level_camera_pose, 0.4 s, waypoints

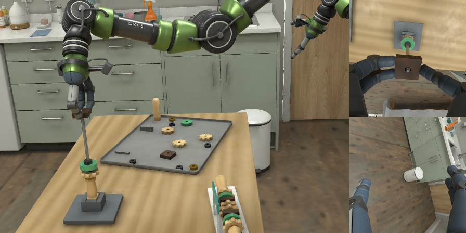R 457 434 1960, -45 54 71, 19 -72 67, 126, tips 0 -75 146, 12 74 147, -12 74 147. L -248 406 1121, 0 100 0, -8 0 -100, 34, tips 0 26 129, 12 -25 130, -12 -25 130. Base. Camera 675, -2 35 94, 100 6 0
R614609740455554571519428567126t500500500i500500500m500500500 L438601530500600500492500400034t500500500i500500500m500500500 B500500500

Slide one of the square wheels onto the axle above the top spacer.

L438616530469595502492500400019t500494498i500504499m500504499
